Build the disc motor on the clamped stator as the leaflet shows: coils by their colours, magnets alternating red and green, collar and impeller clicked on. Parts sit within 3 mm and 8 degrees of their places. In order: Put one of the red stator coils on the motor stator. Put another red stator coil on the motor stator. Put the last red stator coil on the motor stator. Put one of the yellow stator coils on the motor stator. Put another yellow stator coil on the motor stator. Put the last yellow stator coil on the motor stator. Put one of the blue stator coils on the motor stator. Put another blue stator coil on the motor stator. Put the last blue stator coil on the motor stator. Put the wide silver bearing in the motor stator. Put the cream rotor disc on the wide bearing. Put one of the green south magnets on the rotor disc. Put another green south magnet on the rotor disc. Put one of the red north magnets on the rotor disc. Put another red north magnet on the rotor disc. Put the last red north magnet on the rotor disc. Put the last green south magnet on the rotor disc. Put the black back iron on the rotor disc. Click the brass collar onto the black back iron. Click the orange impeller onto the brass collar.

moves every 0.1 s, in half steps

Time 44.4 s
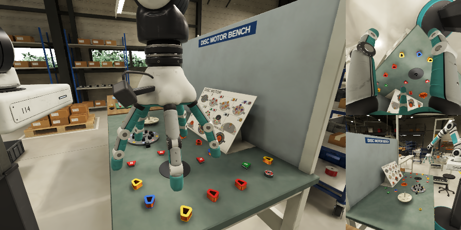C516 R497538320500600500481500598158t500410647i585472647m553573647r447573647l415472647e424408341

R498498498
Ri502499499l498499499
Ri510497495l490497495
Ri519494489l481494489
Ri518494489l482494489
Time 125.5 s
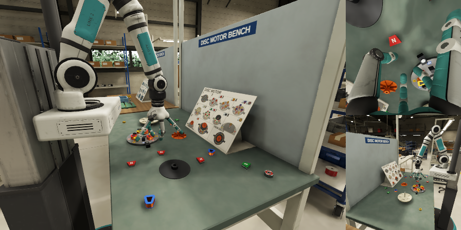C516 R484580429498600500459499591050t500467646i612464630m519527646r481527646l390465632e448425409

R546498380
R537500380496502499500l497499497
R529502377496504499500
R520504374496504501500
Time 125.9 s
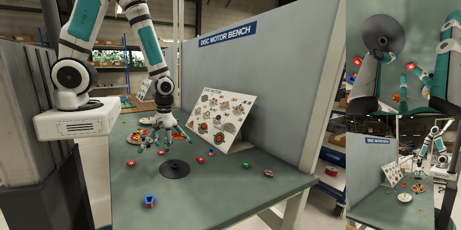C516 R491580402497600499462500592050t500467646i611464631m519527646r481527646l389464631e452425398

R510506372496506501500
R502510372496508499500
R489512372496510499500
R480514374494512501500
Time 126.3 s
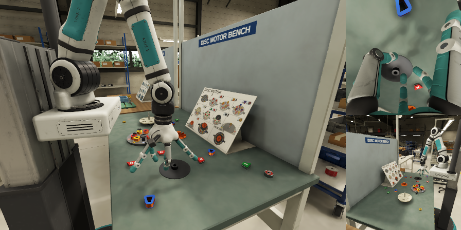C516 R491583375497600498468501595050t500467646i611464631m519527646r481527646l389464631e455426385

R473518381494516501500
R468520390496518501500
R469518408496520501500
R473516428496520501500
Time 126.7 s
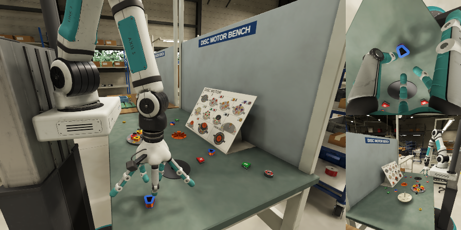C516 R484587353496600497482502598050t500467646i611464631m519527646r481527646l389464631e456428372

R482514454496518501500
R490512475498514500500
R496506491498508500500
hold
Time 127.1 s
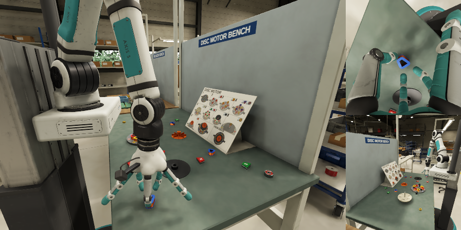C516 R482589348495600497490503599050t500467646i611464631m519527646r481527646l389464631e457430367

hold
hold
hold
hold
R500500502
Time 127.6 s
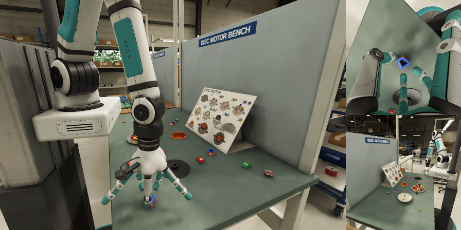C516 R482589348495600496490503599050t500467646i611464631m519527646r481527646l389464631e457430367

hold
hold
hold
R498520500t500503500m498497500r501497500l498499498
R498536500t500506500m496495500r503495500
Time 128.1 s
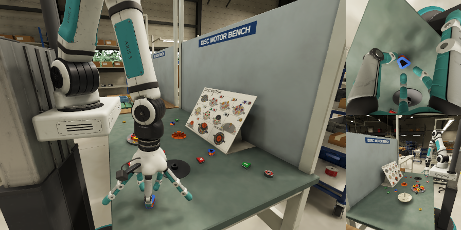C516 R482591348495600496490503599049t500467646i611464631m519526646r481526646l388464630e459432366

R500528500t500509500m494492500r505492500
R500510498t500501500m499499500r501499500l500500499
Rt500505498i500500499m497495498r503496498l501500501
Rt500502500i502499498m499498500r501499500l500500499
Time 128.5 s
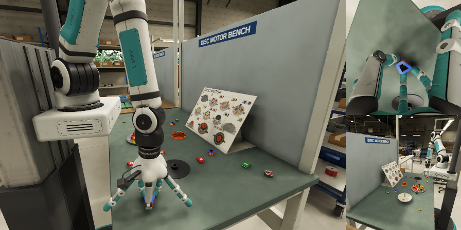C516 R482595348495600496490503599037t500473646i611464631m515521646r485521646l389464631e463434364

R500500500t500503501i502499498m498497501r502497501
R500500500t500499500m500501500r500501500
Rt500504498i500500499m497496498r502497498l499500499
Rt500509495i496501503m495493495r505494496l501500501
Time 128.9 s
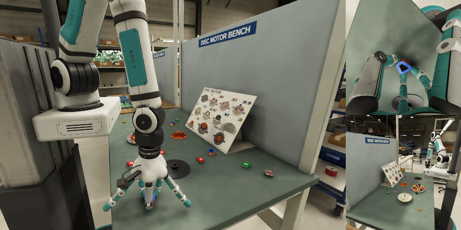C516 R482595348495600496490503599034t500475646i611464630m514520646r485520646l391465633e463434364

R498496500t500511494i493502506m494491495r506492495l504501503
R498490500t500510495i494502505l505502504
R500482500t500511495i496502503r505492496l506502504
R500474500i497501502l506502504
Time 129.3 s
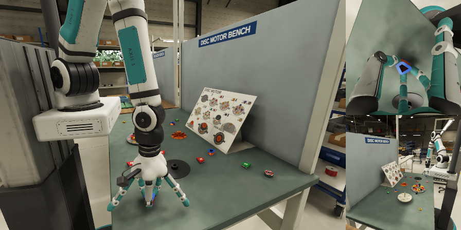C516 R482593348495600496490503599031t500477645i602467639m514519646r486519645l397466637e461433365

R501474506500498500500l506502504
R505478515500492500500m494491495l507502504
R516484542500482500500l507502504
R524490569502474500500
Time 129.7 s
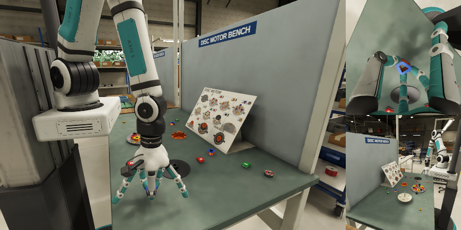C516 R484589353495600496483504599031t500477645i597468642m514519646r486519645l405469642e458430371

R530494598502468500500i503499498l505502503
R530494621500464500500
R522494632500464500500
R510494634502468500500
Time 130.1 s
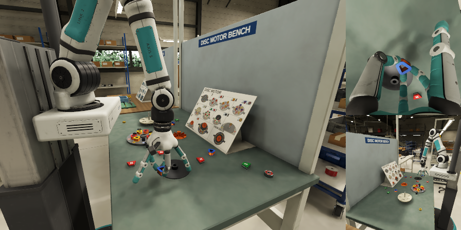C516 R491587377496600494459504591031t500477645i599468641m513519646r486519645l409471645e460428385

R497492633504474499500
R489490632504476499500
R479490632502478500500
R470490629502480500500
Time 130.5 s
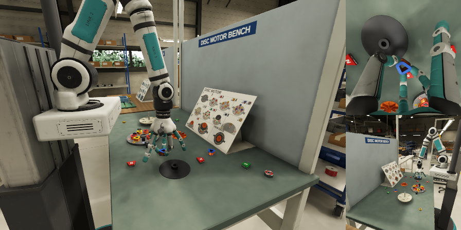C516 R489585406498600493442504581031t500477645i599468641m513519646r486519645l410471645e457427401

R462490627504480499500
R453488626504480501500
R443488622502478502500
R434490617502476502500
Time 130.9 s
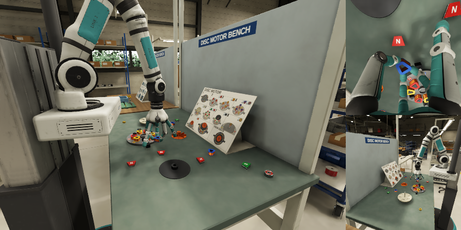C516 R480583434499600493430505571031t500477645i599468641m513519646r486519645l410471645e449427414

R424494611504474501500
R415496603502470502500
R402498591502464502500
R398500579502462502500m495491495
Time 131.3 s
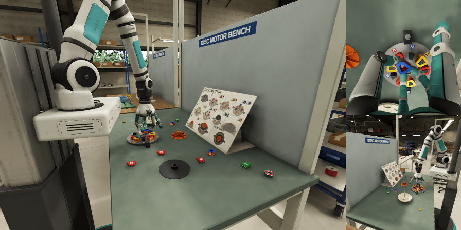C516 R461583457501600493415505553031t500477645i599468641m513519646r486519645l410471645e439427425

R407506557502464502500
R424512540502470502500
R449514523503480504500
R472514511503488504500
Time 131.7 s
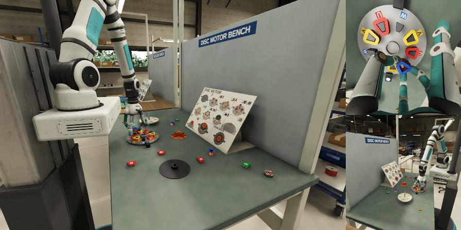C516 R445585468502600494406504533031t500477645i599468641m514519645r486519645l410471645e432429432

R490508502500494502500
R498502498
hold
hold
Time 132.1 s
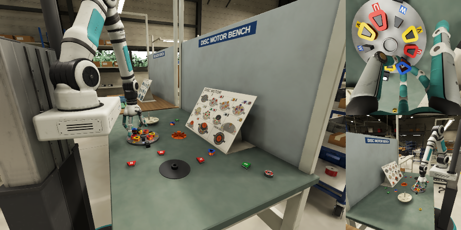C516 R444586468502600494405503530031t500477645i599468641m514519645r486519645l410471645e431430433

hold
Rm496491496r504491496
hold
R502498498
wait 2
